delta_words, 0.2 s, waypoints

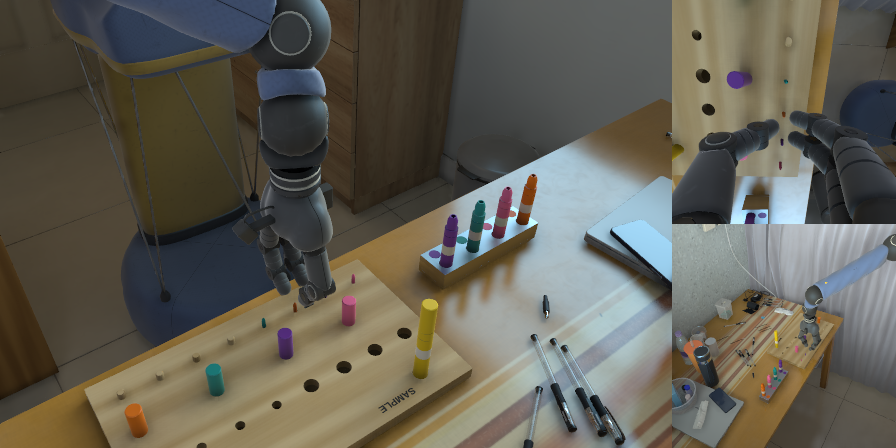R -47 622 620, -1 100 4, -57 -4 82, 12, tips 0 -18 177, 15 17 178, -15 16 178. Base. Camera 686, 0 64 77, 100 0 0

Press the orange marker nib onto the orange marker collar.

R down 2 close 1t500500500i500500500m500500499 B500500500
